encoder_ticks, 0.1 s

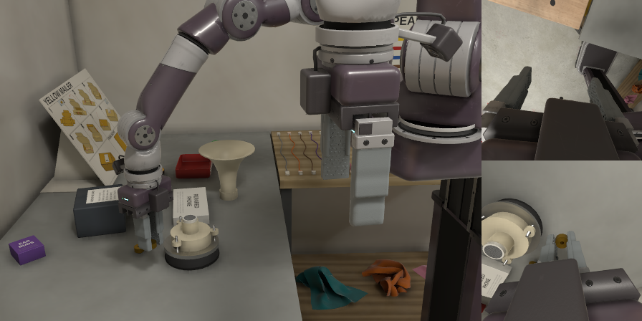R joints -23 66 18 57 0 39 -115, 525 11 901, 0 0 -100, 67 74 0, 20. L joints 51 0 29 97 0 55 -51, 277 462 1195, -1 0 -100, 0 -100 0, 94. Torso joints 843. Base. Camera 416 905 1399, -7 -93 -36, -100 9 -3
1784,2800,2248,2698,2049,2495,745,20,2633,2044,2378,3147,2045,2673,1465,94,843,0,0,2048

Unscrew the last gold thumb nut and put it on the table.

1774,2908,2220,2608,2054,2495,845,14,2633,2043,2378,3148,2045,2674,1465,94,843,0,0,2048
